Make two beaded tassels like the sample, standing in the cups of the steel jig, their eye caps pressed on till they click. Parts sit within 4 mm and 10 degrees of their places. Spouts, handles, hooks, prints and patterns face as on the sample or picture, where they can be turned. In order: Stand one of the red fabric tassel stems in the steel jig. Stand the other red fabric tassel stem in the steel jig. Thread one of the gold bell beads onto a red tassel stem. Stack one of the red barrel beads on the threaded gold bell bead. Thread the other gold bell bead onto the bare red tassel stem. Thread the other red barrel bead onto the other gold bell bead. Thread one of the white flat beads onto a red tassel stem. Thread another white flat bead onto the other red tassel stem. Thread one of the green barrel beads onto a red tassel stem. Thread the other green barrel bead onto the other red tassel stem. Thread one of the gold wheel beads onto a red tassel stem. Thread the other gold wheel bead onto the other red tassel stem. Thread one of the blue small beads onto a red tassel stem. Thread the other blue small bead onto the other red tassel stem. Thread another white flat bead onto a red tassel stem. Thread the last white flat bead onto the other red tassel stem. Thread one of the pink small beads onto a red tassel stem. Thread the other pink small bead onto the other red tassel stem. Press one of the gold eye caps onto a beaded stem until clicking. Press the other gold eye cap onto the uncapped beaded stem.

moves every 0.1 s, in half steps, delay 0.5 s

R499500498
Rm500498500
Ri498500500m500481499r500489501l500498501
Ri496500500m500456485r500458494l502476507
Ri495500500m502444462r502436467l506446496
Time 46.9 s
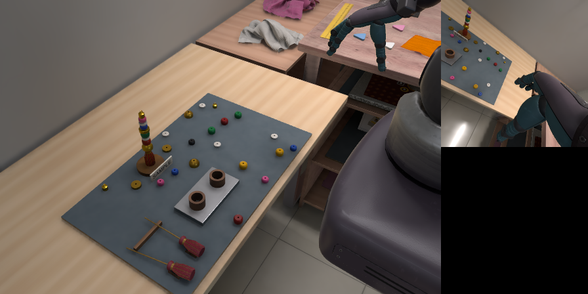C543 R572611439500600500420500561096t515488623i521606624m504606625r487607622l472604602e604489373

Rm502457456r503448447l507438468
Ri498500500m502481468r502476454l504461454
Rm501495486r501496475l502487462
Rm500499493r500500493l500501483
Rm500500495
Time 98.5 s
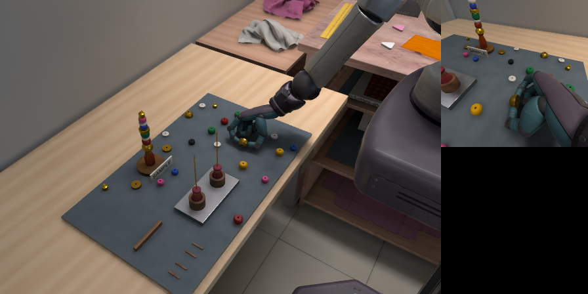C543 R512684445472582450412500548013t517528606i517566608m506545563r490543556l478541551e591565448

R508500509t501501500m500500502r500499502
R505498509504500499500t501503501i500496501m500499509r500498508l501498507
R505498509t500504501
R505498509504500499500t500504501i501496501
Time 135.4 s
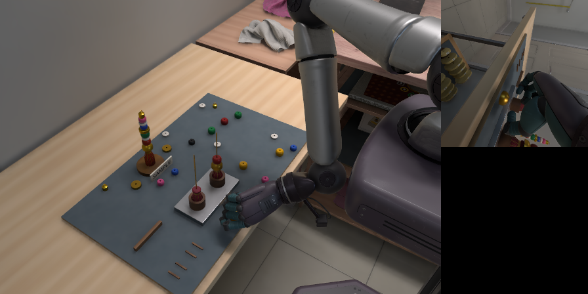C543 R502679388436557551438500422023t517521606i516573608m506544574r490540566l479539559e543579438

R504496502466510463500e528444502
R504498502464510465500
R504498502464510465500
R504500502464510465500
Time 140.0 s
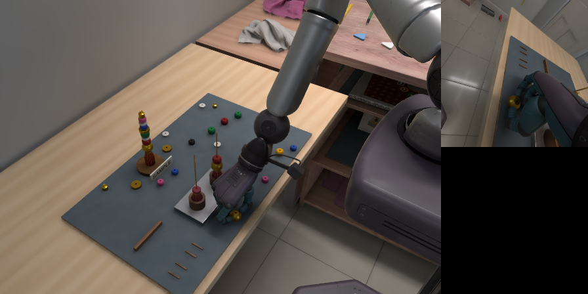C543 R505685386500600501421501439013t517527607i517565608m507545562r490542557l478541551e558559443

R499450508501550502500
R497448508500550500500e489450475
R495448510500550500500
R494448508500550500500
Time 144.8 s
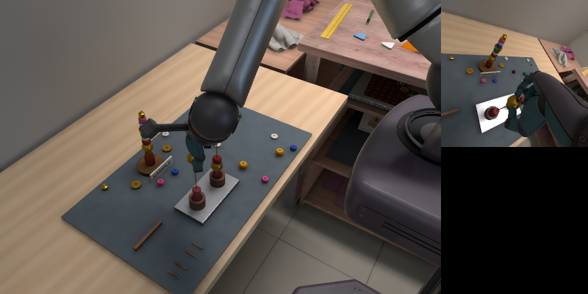C543 R484648394490600498480500598013t517527607i517565608m507545562r490542556l478542551e529526408

R502552499498500507500t500506497i501494498r500501500
R503546500t500504498i501496499
R502536499t500502498i500498499m500500501l500499501
R500526500t500501499r500500501
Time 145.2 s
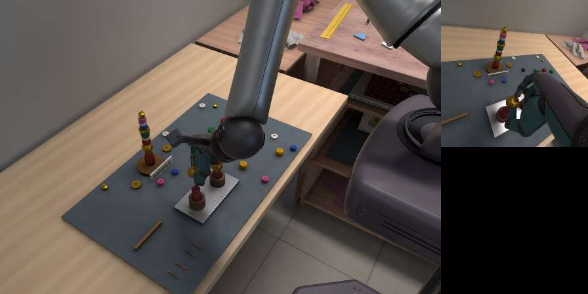C543 R483659393470595494480500598012t517528607i518565608m507545562r490542556l478542551e526537413

R500514500i500499500r500499500l500500501
R500508500t500498500i500501500m500500499l500501499
Rt500496500i500502500m500500499r500500499
Rt500494502i500505500
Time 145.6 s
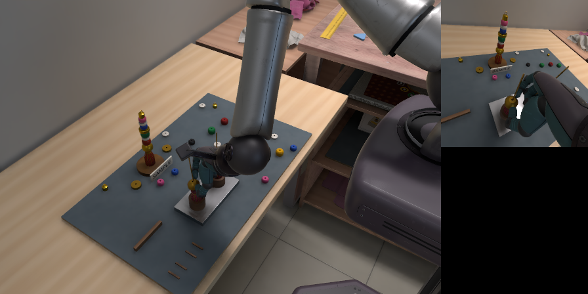C543 R484667393467594493480501598012t516528606i517565608m507545562r490543556l478542551e522545415

Rt499492501i499508499m500499505r500500503l501498503
Rt500496500i499506499m500499506r500499504l502497504
Ri499503499m500500506r500498507l501498504
Rm499500506r500500504l501499505
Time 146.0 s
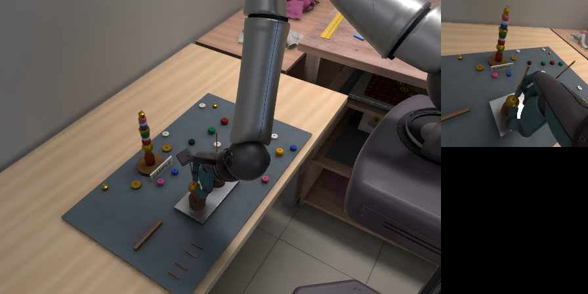C543 R483669393467594493480501598014t516527606i517567608m507545562r490542556l477542551e521547415

R510494499500498500500i500499500m499500506r500500504
R524490500502494499500r500500502l500500504
R550478497502488496500r500500502l500500502
R577466489502482493500r500500502l500500502e528466511
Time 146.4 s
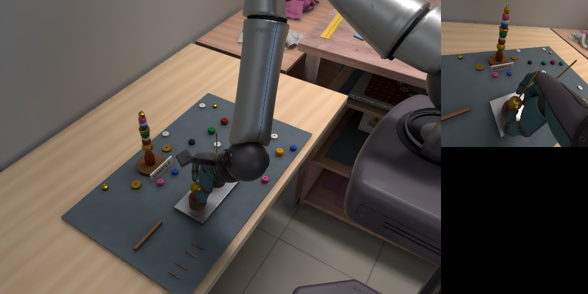C543 R483669393467594493480501598024t516520606i516574607m507544568r490541560l479540554e521547415

R594460493502478493500t500502500i500499500r500499502
R597460509502476493500t500504499i500497499m500500499r500499500l501500499
R584468539502476493500t500501500i500499500m501500500r500499501l501500500
R565478576502476493500t500503499i500497499m500500499r500500499l500500499
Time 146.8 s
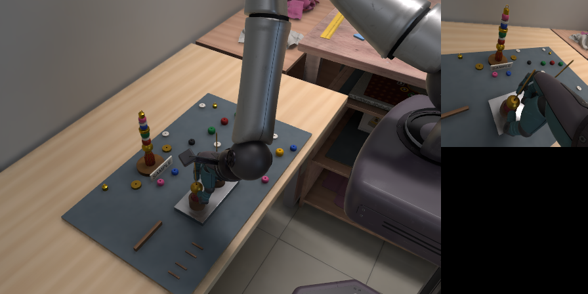C543 R486668393468594492477500597023t517521606i517573607m506544574r490541564l478539559e522545415

R546490605502478493500t500500501i500499500m500500501r500500501l500500501
R529500626502480493500t500503500i500497500m500500499r500500499l500500499
R516506634503482495500t500499501i500501501m500500501r500500501l500500501
R505512638503484495500e578484536
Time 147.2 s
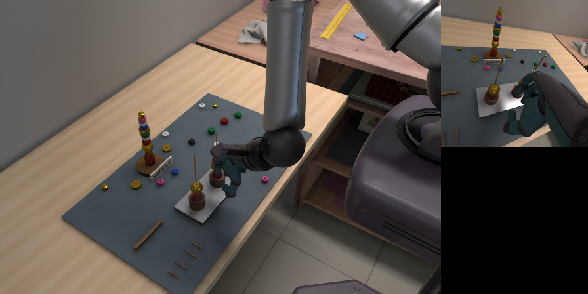C543 R499662393472596490467500594020t517523606i517571607m506544573r490540565l479539559e527540417

R500516638503486495500
R494520637502486496500
R490524635503488497500
R487528635503488497500
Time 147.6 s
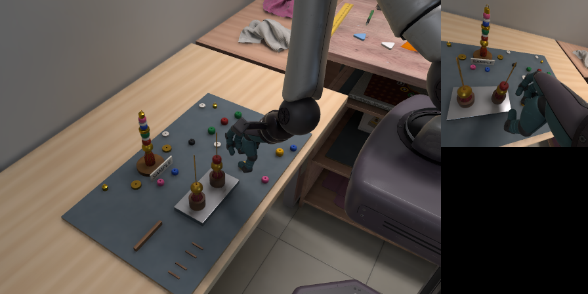C543 R507661413478597488454501589017t517525606i517569607m506544573r490540565l479539559e544530425

R486532634503488497500
R483536633505488496500
R482544626505486496500
R480552618505484496500
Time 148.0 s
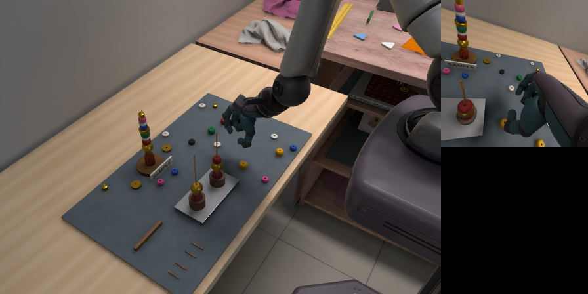C543 R505665435481597487447501585019t516523607i517571607m506544574r490540566l478539560e554530430

R484554595503486497500
R491550566503488497500
R494538536503492497500
hold
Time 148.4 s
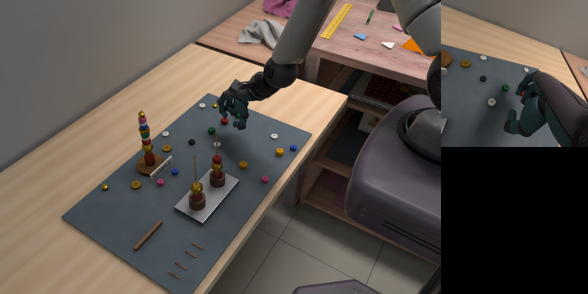C543 R502671458484598488441501580019t516523607i517571607m506544574r490540566l478539560e560538437

R498508504
hold
hold
hold
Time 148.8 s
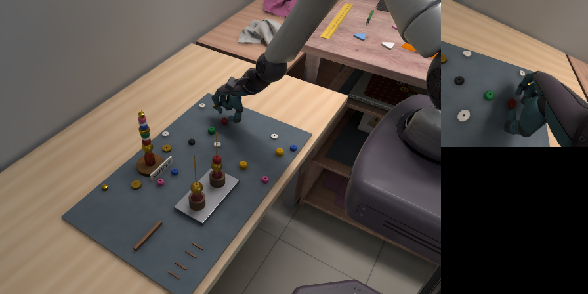C543 R500679471487598488435501576019t516523607i517571607m506544574r490540566l478539560e563550442

hold
hold
R500498497
hold
R500498497
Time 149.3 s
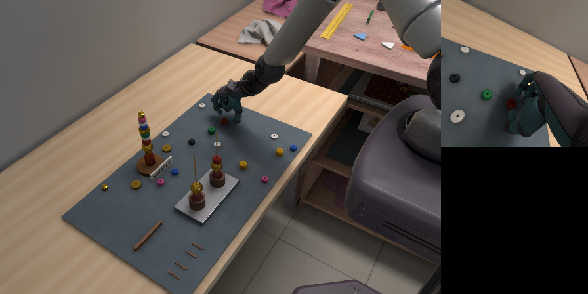C543 R500681471488599488434501575019t516523607i517571607m506544574r490540566l478539560e563551443

R500498497
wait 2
R500510500
R500520503t501501500
R500526503t500503499i500498499m500500499r500500499l501500499
R500524503t501505500i501495500m500499500r500499500l501500500
R500518500i500495500m500499500r500499500
R500510500i500496501m500500501r500500501
R500504500t500502500i500496500r500501500
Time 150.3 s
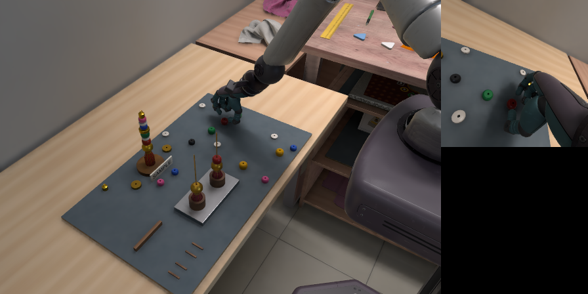C543 R500681471488599488434501575019t517523607i517571607m506544574r490540566l478539560e563553443

Ri501495500
Rt500502500i501495500
Rt500499499i500499499
Rt500502498i500498498m500500498r500500498l500500499
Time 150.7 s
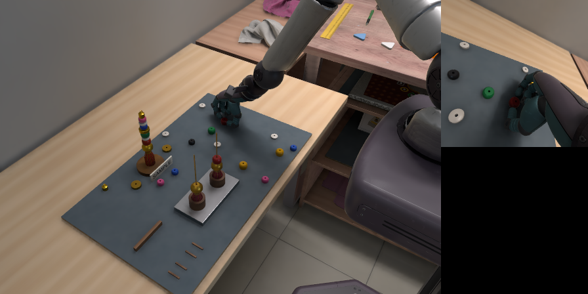C543 R500685472488599488434501575012t517528607i517566607m506543574r490540566l479539560e562556443

Rt501505497i501496497m500500497r500500497l500500497
R502490496500502500500m500500497
R500474494500506500500t501505499i501494498m500500497r500500497l501500497
R500448482500514500500m500500497r500500497l501501498
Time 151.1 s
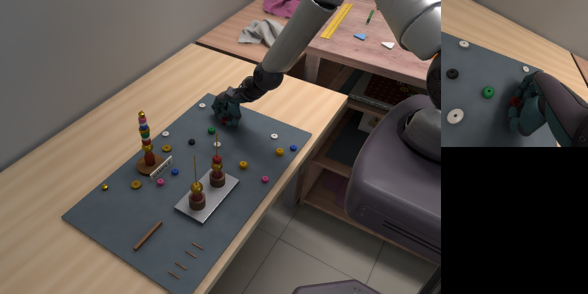C543 R500686472488599489434501575010t517529607i518563608m506543575r490540566l479539560e562556444

R500418463501524502500t500505499m500500497l501501498
R499400438500530500500m500500497r500500497l500500498
R500392421500532500500
R498394406500530500500m500500497r500500497l500500498
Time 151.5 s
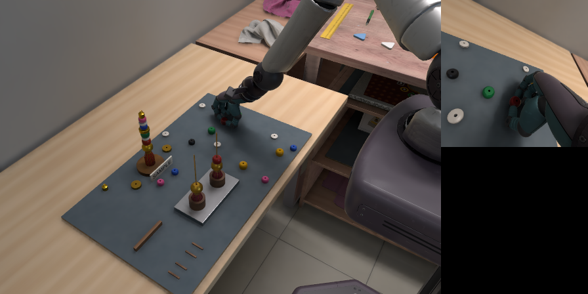C543 R500685472488599488435501576008t518530605i518563607m506544572r490540563l479539557e562555443

R499398398500528500500
R495404390500528500500m500500497r500501498l500501498
R494408386499526498500
R492414380499526498500e453412363
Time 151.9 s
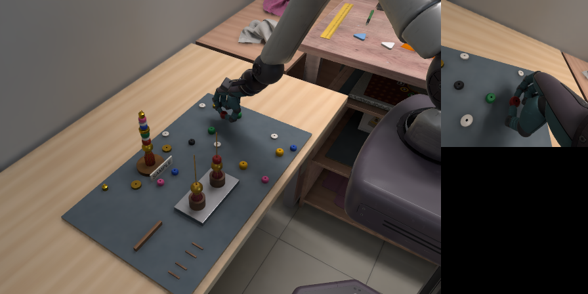C543 R499673465486599490445500584008t518530606i518563608m506544568r490540560l479540554e552537433

R490420379499526498500m500501498r499501499l500501499e462420358
R488428373500526500500e468432353
R485436370500528500500e475442352
R480444367500528500500r500501499e485454360
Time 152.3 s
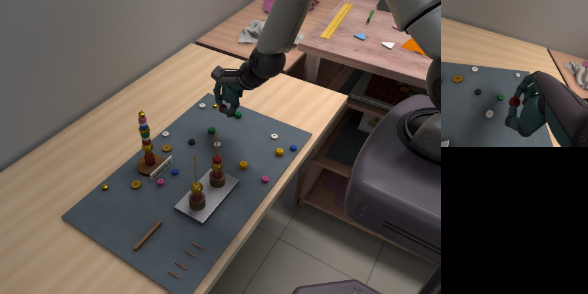C543 R499656449484598493460500591008t518530606i518563608m506544565r491541558l479540552e542519414

R477454364499530498500e492466377
R472472363499532498500
R469494366499534498500
R469512384499532498500
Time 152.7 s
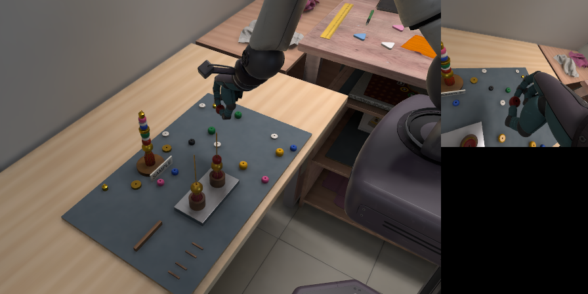C543 R497643429483598495474500596009t518530606i518563608m506545563r490542557l478542551e537507391

R475524413499526498500
R486524446499518498500
R493514474
R499506490
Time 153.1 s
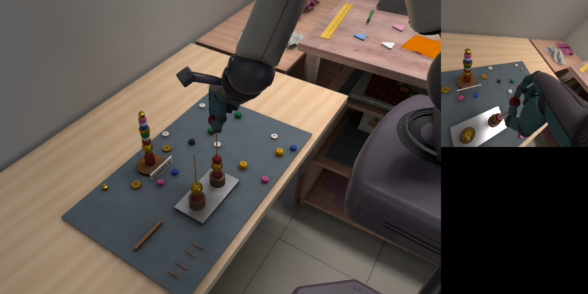C543 R493636410482598498489500599009t518530606i518563608m506545562r490542556l478542551e536503376

hold
hold
hold
hold
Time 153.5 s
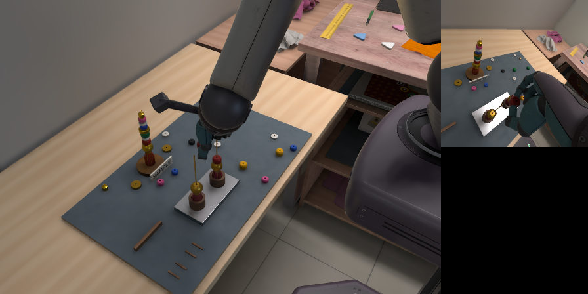C543 R488639393483599501505500600009t518530606i518563608m506545562r490542556l478542551e529507369

hold
R504498505
hold
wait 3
R493500501
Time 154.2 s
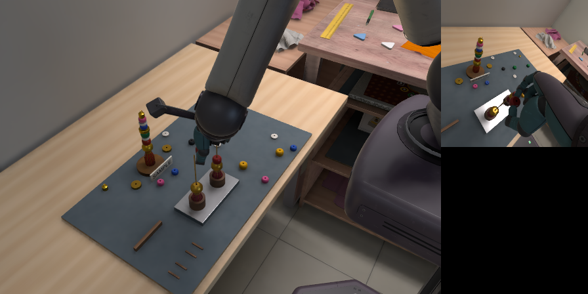C543 R488640393483599501506500600009t518530606i518563608m506545562r490542556l478542551e529507369

R484500500
R479502500
R482504500
R489506502
R496508501
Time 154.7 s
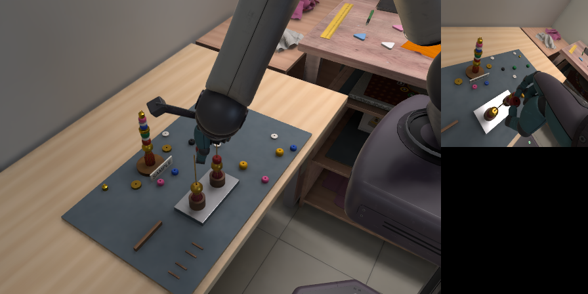C543 R487640393483599501506500600009t518530606i518563608m506545562r490542556l478542551e529507369

R500510500
R503514500
R503526500501500507500
R503540500500500513500
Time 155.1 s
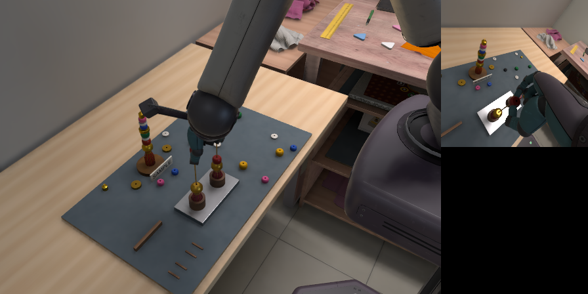C543 R484641393483599501506500600009t518530606i518563608m506545562r490542556l478542551e527509370

R503554500501500520500
R504562499501500523500
R506566500501500520500
R504566499500500518500
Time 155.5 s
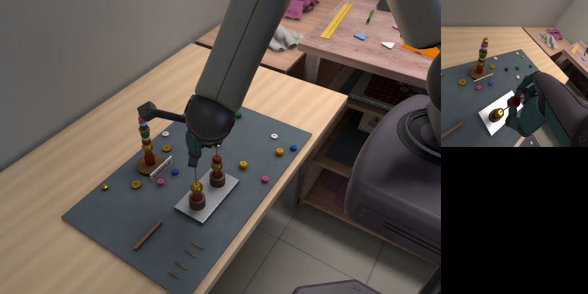C543 R484643393483598501506500600009t518530606i518563608m506545562r490542556l478542551e525511369

R503560500500500513500
R503552500
R503540500
R503528500t500504498i501495498r500501500
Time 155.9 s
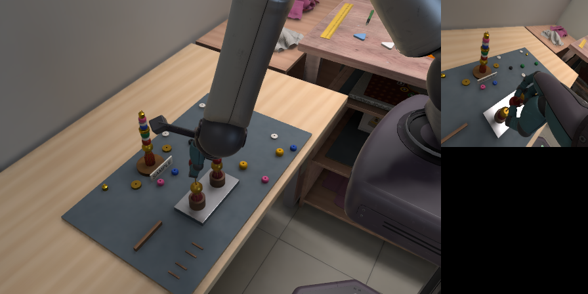C543 R483653393472596502506500600009t518530606i518563608m506545562r490542556l478542551e517518366

R503518500t500501499i500498499r500501500
Rt500499500i500501500r500499500
Rt500496501i500503500r500499500
Rt500494501i500505500
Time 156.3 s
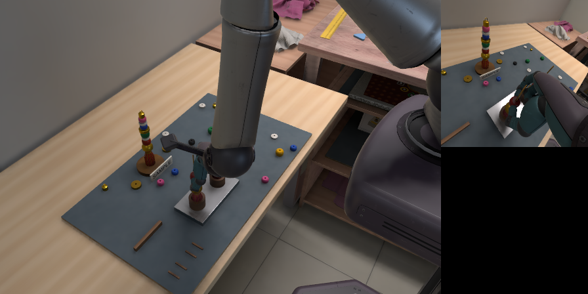C543 R483662393467594502506500600009t518530606i518563608m506545562r490542556l478542551e511527366

Rt499493500i499506500m500499505r500499504l500499501
Rt499496500m500498507l501498505
Rt499499500i499502500m500499509r500499507l500499504
Rt500501500m500500506l500499503
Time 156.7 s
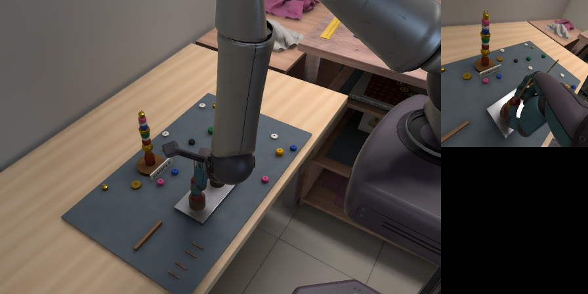C543 R483665393467594502506500600011t518529607i518565608m506545562r490542556l478542551e509530366

R508494501m500501505r500500504l500500502
R519484497
R529456496r500500502l500500502
R533422495
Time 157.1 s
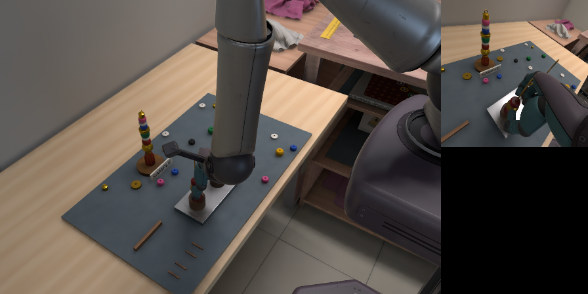C543 R483665393467594502506500600019t517523607i517570608m506543569r490541561l479540555e509530366

R528394508i500499500l501499503
R518382530r500500501l501500502
R507394560
R502420591
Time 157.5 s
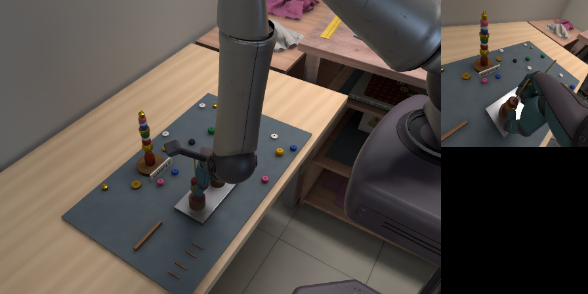C543 R485662393467594502506500600018t517524607i517570608m506544574r490541565l478540557e511527366

R501454615
R505490628
R510522631l500499500
R518548627
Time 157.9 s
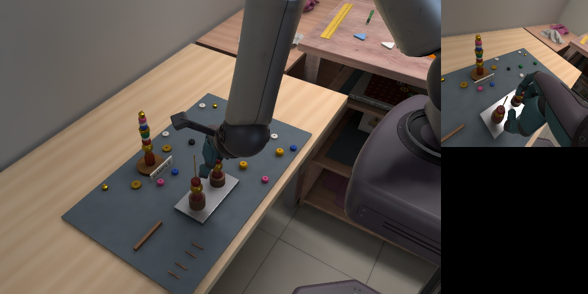C543 R488645397466594502506500600018t517524607i517569608m506544574r490540566l479539559e524511367

R519568621
R523584609
R523598597
R522610584
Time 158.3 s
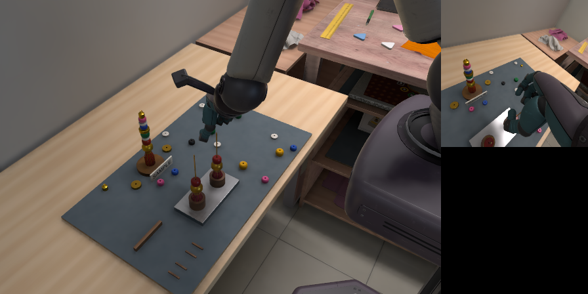C543 R488640414467594502506500600018t517524607i517569608m506544574r490540566l479540559e529507373

R522616571
R519622555
R514610538
R510590521
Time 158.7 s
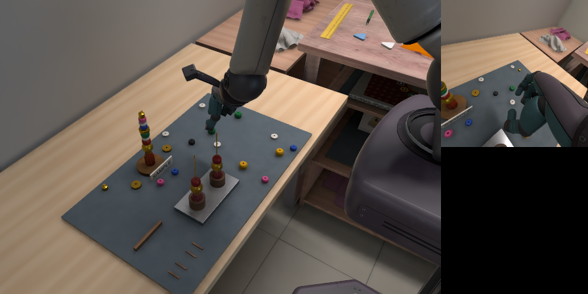C543 R491654435467594502506500600018t517524607i517569608m506544574r490540566l479539559e523520393

R505558509
R504530502
hold
hold
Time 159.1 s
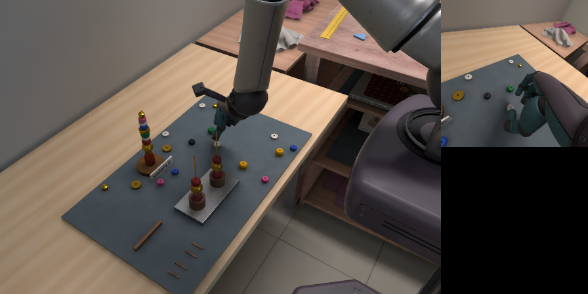C543 R494673446467594501506501600018t517524607i517569608m506544574r490540566l479539559e520539408

hold
hold
hold
hold
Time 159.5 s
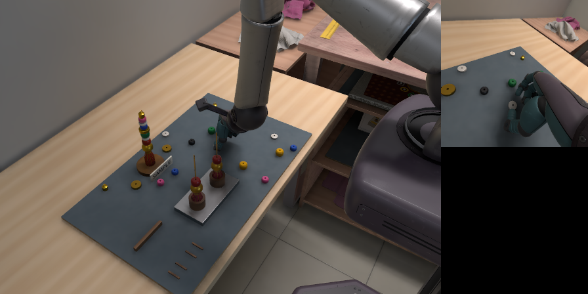C543 R494681447467594502506500600018t517524607i517569608m506544574r490540566l479539559e519546411

hold
R502498499
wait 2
R501510502
R501522504t500501500i500499500
R501528504t500503499i500497499m500500499r500500499
R503526503t501505500i501495500m500500501r499500500
R501518502i501495500m500500501
R503510500t500503500i500495500m500500501
Rt500502500i501495500
